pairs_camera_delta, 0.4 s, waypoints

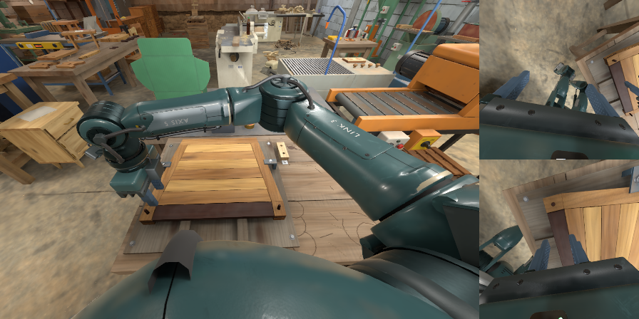R -216 88 412, 0 70 72, -4 -72 70, 38. L -405 149 180, 0 69 72, 68 -53 51, 110. Base. Head -17 46. Camera 502, 0 -69 -72

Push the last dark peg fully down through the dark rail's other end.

R: position x=+21 y=-10 z=-10 rotation rx=-0.1 ry=+0.1 rz=-0.1 grip=+22 | L: position x=+0 y=+0 z=+0 | base forward=+0 left=+0 turn_left=+0.0 | head pan=+0.1 tilt=+0.0
